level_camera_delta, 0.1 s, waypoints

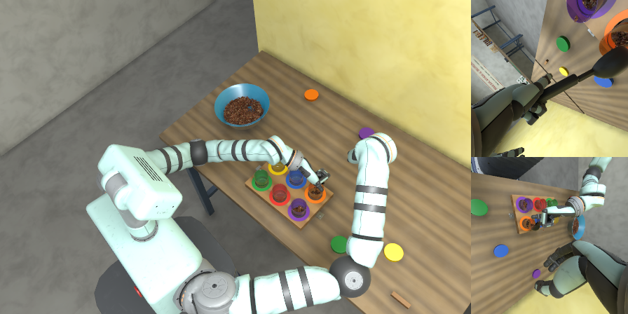R 248 964 577, 60 77 24, -74 41 53, 26, tips 13 20 104, 17 59 105, 4 59 105. L 161 1078 619, 92 27 28, -21 -28 94, 0, tips 55 -81 66, 19 -34 51, 4 -36 46. Base. Camera 1292, -11 83 54, 99 13 0

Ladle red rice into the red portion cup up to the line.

R500500500501500500499t500500500m500500500 L497501481516499498500t499500501i501498497m500496499 B500500500
